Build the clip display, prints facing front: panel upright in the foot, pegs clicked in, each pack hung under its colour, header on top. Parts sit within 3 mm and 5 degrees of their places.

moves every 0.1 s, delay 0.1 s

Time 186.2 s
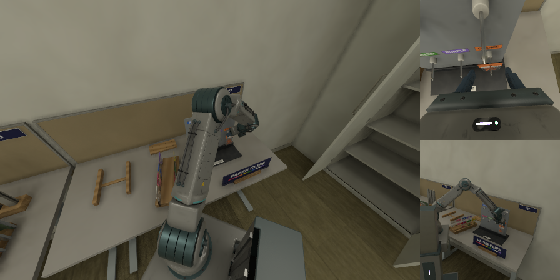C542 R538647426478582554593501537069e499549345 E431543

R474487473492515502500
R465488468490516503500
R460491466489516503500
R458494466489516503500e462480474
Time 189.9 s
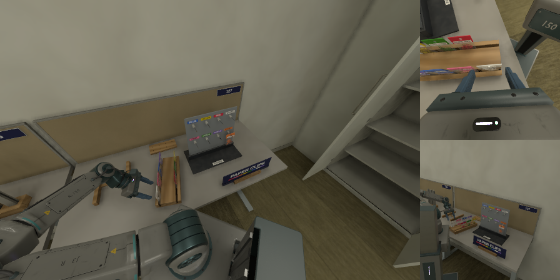C542 R425666340557582511519501402069e392586250 E431543

R510516503500499502500
R510516503500499501500
R509513503
R507510501
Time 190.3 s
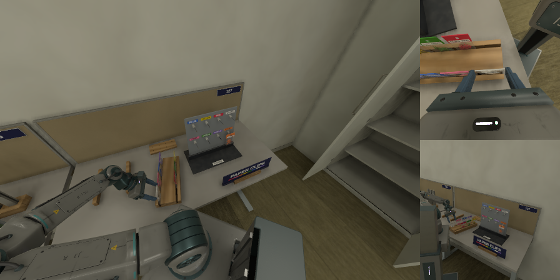C542 R429671341555583512520501402069e391587253 E431543

R504506501
hold
hold
R500500500500500500497
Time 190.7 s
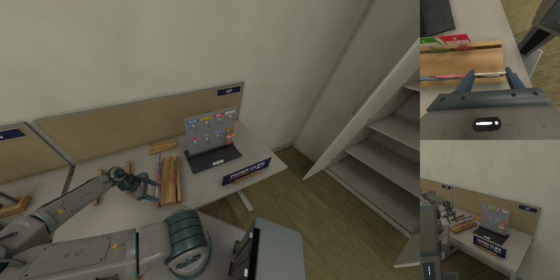C542 R431674341555583512520501402069e390588254 E431543

hold
R500500500500500500497
hold
hold
R500500500500500500497
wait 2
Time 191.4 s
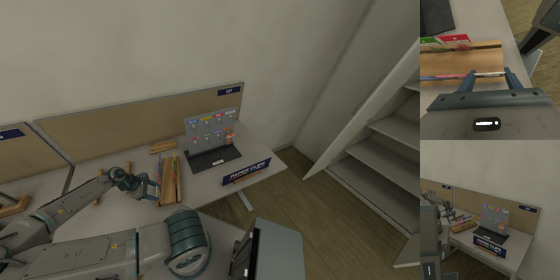C542 R431674341555583512520501402064e390588254 E431543

R500489500
R500478500
R502474500500498501500e507486492
R505475500499496501500
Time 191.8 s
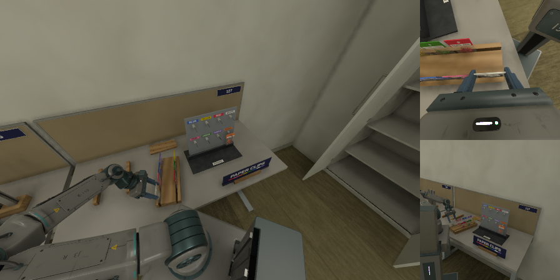C542 R431668341555583512520501402064e392586253 E431543

R517474501495493501500
R530474503490490501500
R542476507487488502500
R548479511486487503500
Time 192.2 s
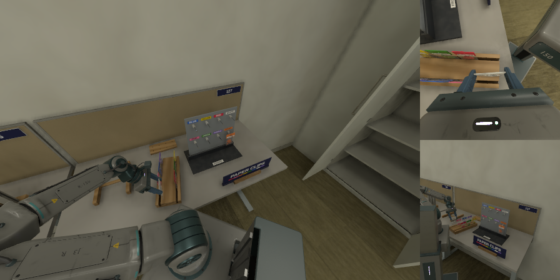C542 R440658342552585510532492406064e396574254 E431543

R550482516486487503500
R550485521487486503500
R547489527489484503500
R545491531491483504500
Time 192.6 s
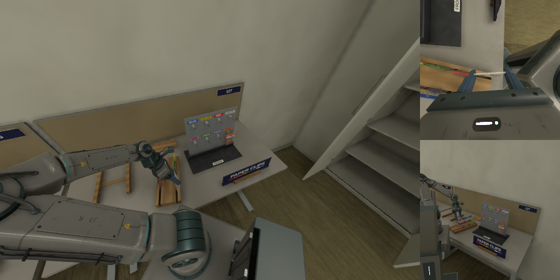C542 R461651349545589503551477417064e405555273 E431543

R543493536493482504500
R541495539495481504500
R539497540497481504500
R537497541500481505500
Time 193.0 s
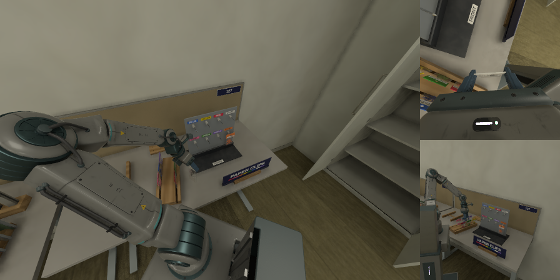C542 R479648364539592506572474436064e420542296 E431543

R536496541502481505500
R535496541503481505500
R533495540504481505500
R532494538504482505500
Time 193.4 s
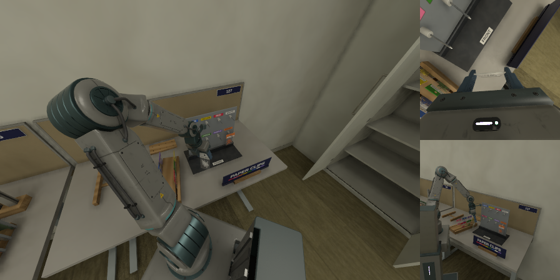C542 R494647381529594517589481458064e440534312 E431543

R531493535505483504500
R530493533506483504500
R529492531506484505500
R529491528507485505500
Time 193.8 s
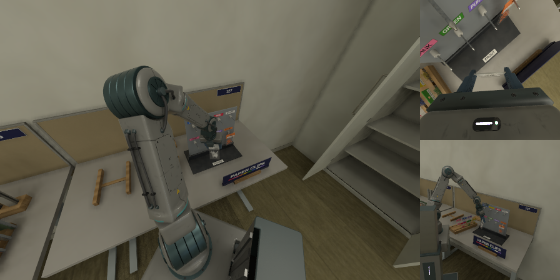C542 R507644396517594530597488481064e462531320 E431543

R529490526507486504500
R529489526507486503500
R529488526507485504500
R531487526508485504500
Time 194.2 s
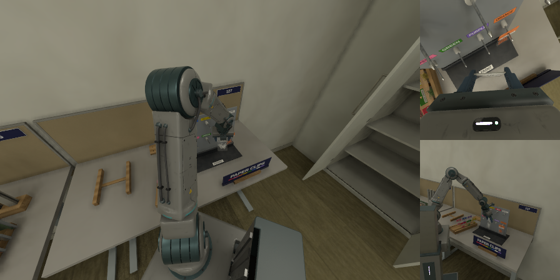C542 R520640407505591541600494501064e480531323 E431543

R533485525509484504500
R533483525509483505500e534512511
R531483523508483505500
R525485520507485503500
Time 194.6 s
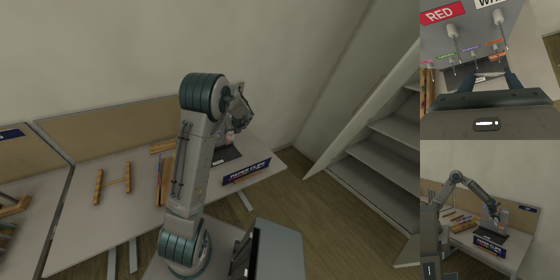C542 R534633417488586550597499524064e495534327 E431543

R516489513505488502500
R507493508503491501500
hold
hold
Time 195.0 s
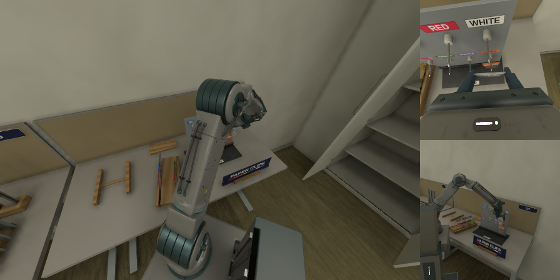C542 R540629422478582553592500539064e504539331 E431543

hold
R500499500
hold
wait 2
R499497501
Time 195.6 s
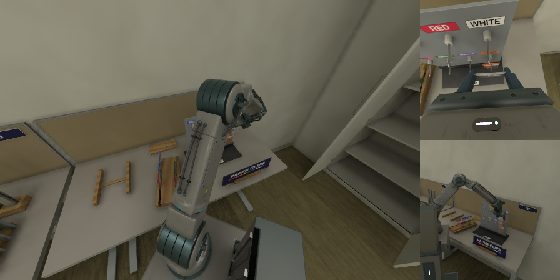C542 R540629422478582553592500539064e504539331 E431543

R499494503500499500500
R498491506
R498490507500499501500
R496492508
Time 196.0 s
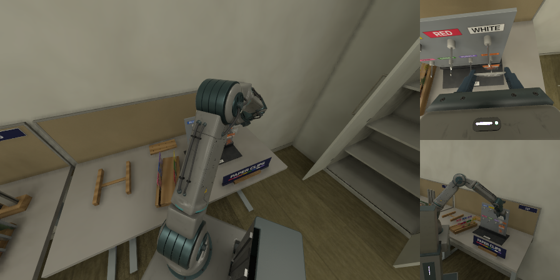C542 R539626424477582553592500540064e503539331 E431543

R496496509
R495499510
R495499511
R495500511
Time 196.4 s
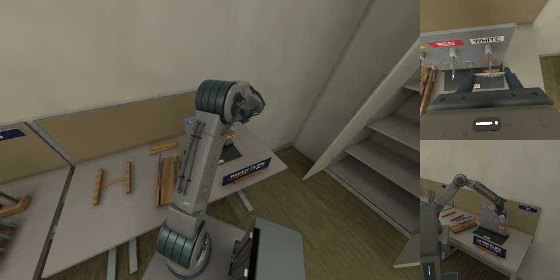C542 R538625428476582553592501540064e503540333 E431543

R495500512
R495501510
R496501508
hold
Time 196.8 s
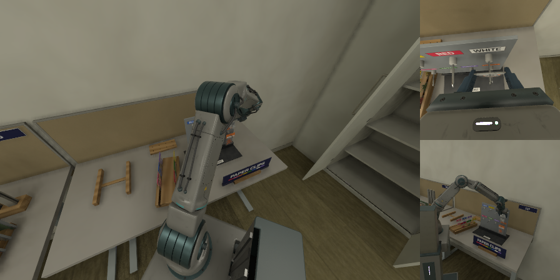C542 R536625432476582553592501540064e502542335 E431543

hold
R500500500
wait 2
R500500500499499500505
hold
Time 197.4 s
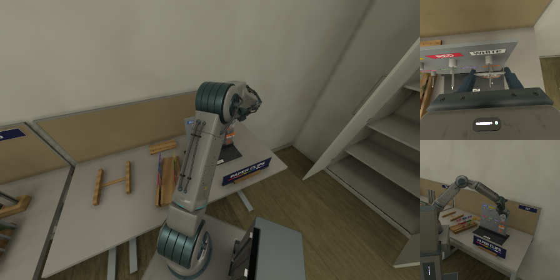C542 R535625434476582553591501540064e502543336 E431543

R500500500500500500500
hold
hold
hold
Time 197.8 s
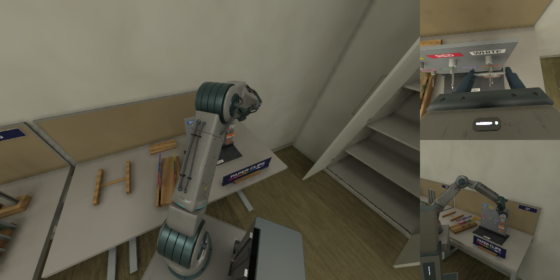C542 R535625434476582552591501541069e502543336 E431543

R503490494
R506480487
R508474482
R506475481500498500500
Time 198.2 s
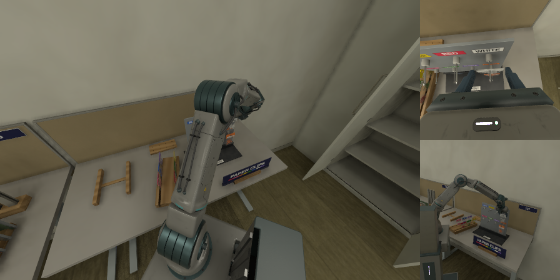C542 R537620430476582552591501541069e502541334 E431543

R500483479500493500500
R492493475501488499500
R482504466501484499500
R472511458500482499500
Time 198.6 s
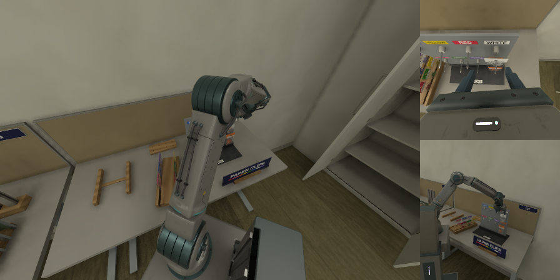C542 R536614422472582550587500549069e502536327 E431543

R466517457500481499500
R463521460499482499500
R460525464498482499500
R458527467497482499500
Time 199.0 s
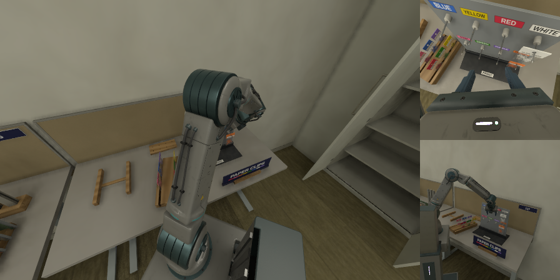C542 R521622403460582540569498572069e499531318 E431543

R456527470497482500500
R456527472497482501500
R455527474498482501500
R454527475498482501500
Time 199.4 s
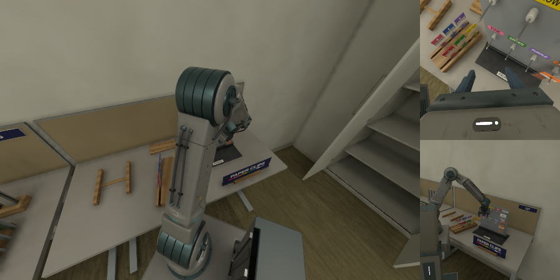C542 R504632392453584527551501586069e496529316 E431543

R453526475498482501500
R454525476499482501500
R454525476500482501500
R454525475500482501500
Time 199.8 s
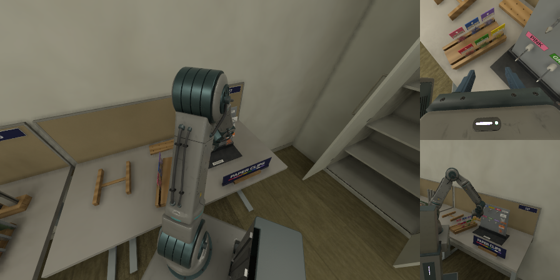C542 R482644381446583511523503597069e493530319 E431543

R454525474501483502500
R456526475501483502500
R460527477502484501500
R465527480502485500500
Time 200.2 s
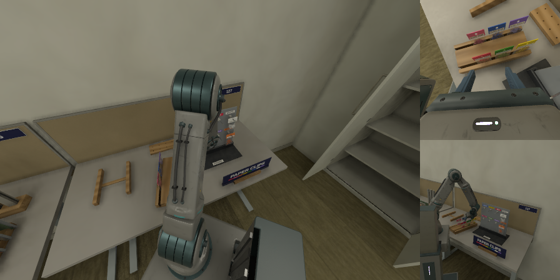C542 R465654372443582499501502600069e491532325 E431543

R474522486501488500500
R483517492501492500500
R493509497501496500500
R498503498
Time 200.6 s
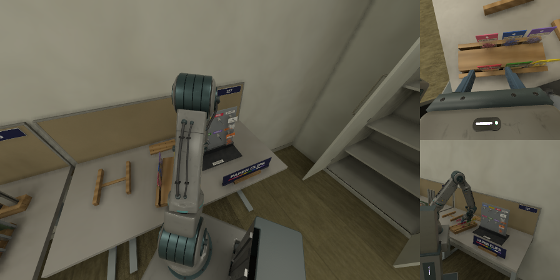C542 R453664366444582490483500599069e489537332 E431543

hold
R500500500
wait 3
R498505500
R496511499500500499500
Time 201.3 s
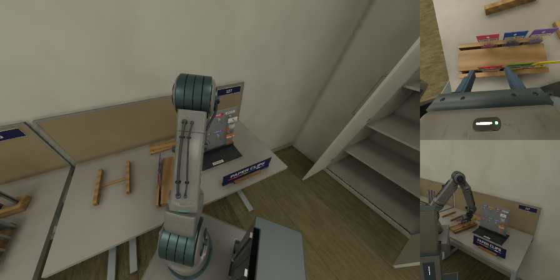C542 R453665365444582490482500598069e489537333 E431543

R493515499
R491516499
R491515498
R492512498
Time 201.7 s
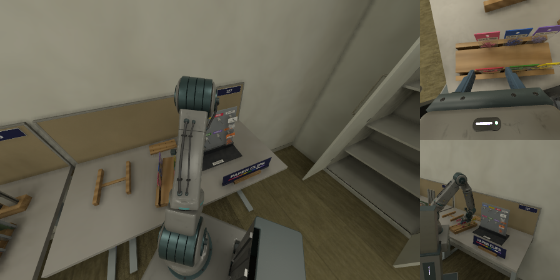C542 R450670365445583490482500598069e489541337 E431543

R494509498
R496506499
hold
hold
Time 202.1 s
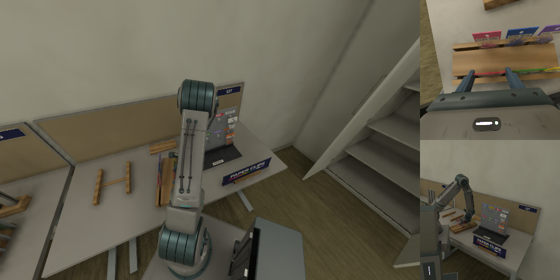C542 R447674364445583490482500598069e489543341 E431543

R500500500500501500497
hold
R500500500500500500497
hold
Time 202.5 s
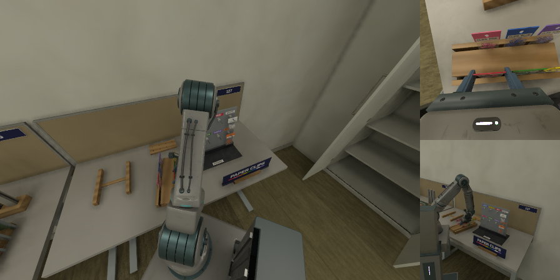C542 R447675364445583490482500598066e489544341 E431543

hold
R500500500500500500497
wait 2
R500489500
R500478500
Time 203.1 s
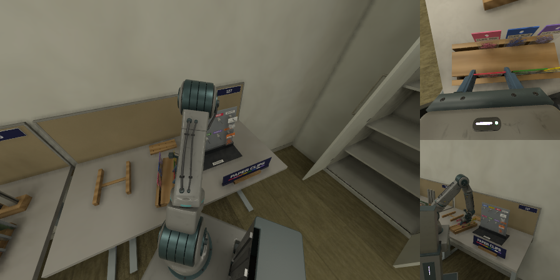C542 R447674364445583490482500598064e489544341 E431543

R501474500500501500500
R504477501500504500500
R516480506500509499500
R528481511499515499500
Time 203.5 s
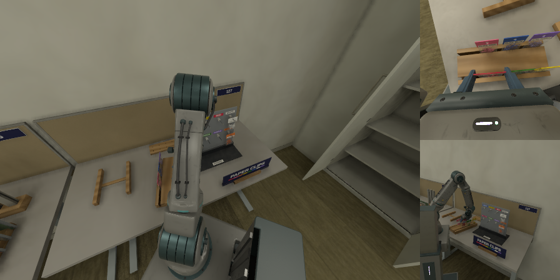C542 R449664365445583493486500599065e487537333 E431543

R537481515499518500500
R542482518499519500500
R543482521499519500500
R542481523500520499500
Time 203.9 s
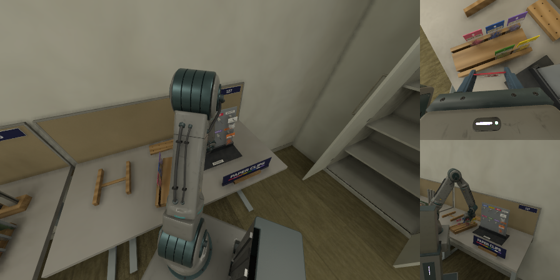C542 R462657370445583504509501600064e490532324 E431543

R540481525500520499500
R538481526500520500500
R537482528500519500500
R536482530500519500500
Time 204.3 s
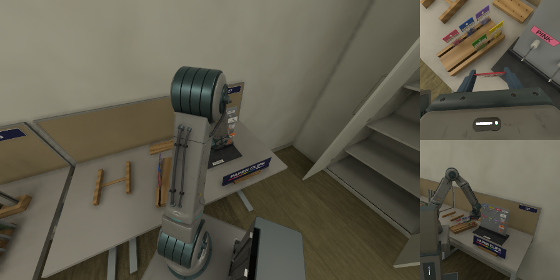C542 R482648382449584521541501591064e493530319 E431543

R536482531501520500500
R536481532501520501500
R537481532501520501500
R538481533501519500500
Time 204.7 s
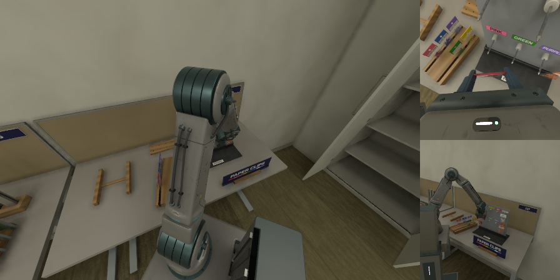C542 R497640395457583536565501576064e494529318 E431543

R538482532501519500500
R537482531501519500500
R535484529501519500500
R529486525501517500500
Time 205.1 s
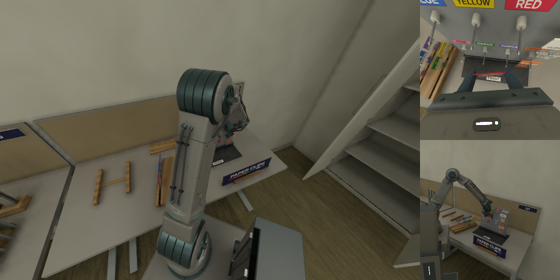C542 R514632408468582547584501555064e495531320 E431543

R519490518501513500500
R510493512501509499500
R503497506500505499500
R500499502500502500500
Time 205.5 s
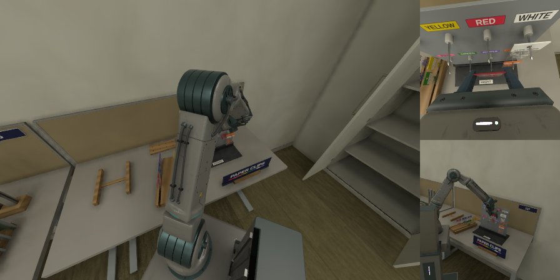C542 R521629414477582552591500541064e495532322 E431543

hold
hold
hold
hold
R500497501
